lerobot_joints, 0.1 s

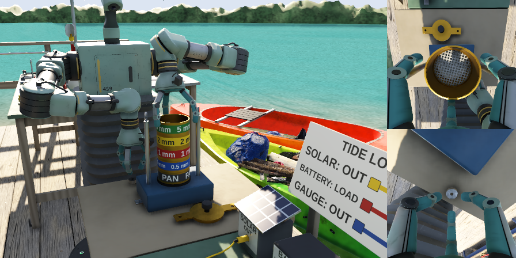R joints 84 15 -100 121 -132 100 -18, 353 -13 61, 0 0 -100, 6 -100 0, 44, tips 0 -30 147, 26 15 146, -26 15 146. L joints 95 28 -76 113 -140 127 -22, 490 95 259, 27 0 -96, 48 -87 14, 122, tips 0 70 147, 60 -34 147, -60 -35 147. Torso joints 358. Base. Camera 1502 -247 579, -88 36 -31, 38 93 0
{"right_j1.pos": 84.0, "right_j2.pos": 15.5, "right_j3.pos": -100.2, "right_j4.pos": 120.7, "right_j5.pos": -131.9, "right_j6.pos": 99.9, "right_j7.pos": -17.5, "right_grip.pos": 31, "right_thumb_x.pos": 0.0, "right_thumb_y.pos": -30.3, "right_thumb_z.pos": 146.6, "right_index_x.pos": 25.7, "right_index_y.pos": 15.0, "right_index_z.pos": 146.4, "right_middle_x.pos": -25.7, "right_middle_y.pos": 15.1, "right_middle_z.pos": 146.5, "left_j1.pos": 95.3, "left_j2.pos": 28.0, "left_j3.pos": -76.2, "left_j4.pos": 112.8, "left_j5.pos": -140.5, "left_j6.pos": 126.7, "left_j7.pos": -21.9, "left_grip.pos": 86, "left_thumb_x.pos": 0.0, "left_thumb_y.pos": 69.5, "left_thumb_z.pos": 147.0, "left_index_x.pos": 59.6, "left_index_y.pos": -34.5, "left_index_z.pos": 147.0, "left_middle_x.pos": -59.5, "left_middle_y.pos": -34.6, "left_middle_z.pos": 147.1, "t1.pos": 358.3, "forward.pos": 0.0, "left.pos": 0.0, "turn_left.pos": 0.0}

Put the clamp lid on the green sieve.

{"right_j1.pos": 84.0, "right_j2.pos": 15.5, "right_j3.pos": -100.2, "right_j4.pos": 120.7, "right_j5.pos": -132.0, "right_j6.pos": 99.9, "right_j7.pos": -17.5, "right_grip.pos": 31, "right_thumb_x.pos": 0.0, "right_thumb_y.pos": -30.4, "right_thumb_z.pos": 146.1, "right_index_x.pos": 25.6, "right_index_y.pos": 15.0, "right_index_z.pos": 146.7, "right_middle_x.pos": -25.8, "right_middle_y.pos": 15.2, "right_middle_z.pos": 146.8, "left_j1.pos": 97.7, "left_j2.pos": 27.8, "left_j3.pos": -75.7, "left_j4.pos": 111.6, "left_j5.pos": -138.8, "left_j6.pos": 127.8, "left_j7.pos": -23.1, "left_grip.pos": 85, "left_thumb_x.pos": 0.0, "left_thumb_y.pos": 67.0, "left_thumb_z.pos": 147.0, "left_index_x.pos": 58.3, "left_index_y.pos": -33.6, "left_index_z.pos": 146.9, "left_middle_x.pos": -59.5, "left_middle_y.pos": -34.9, "left_middle_z.pos": 147.0, "t1.pos": 358.3, "forward.pos": 0.1, "left.pos": 0.1, "turn_left.pos": 0.0}
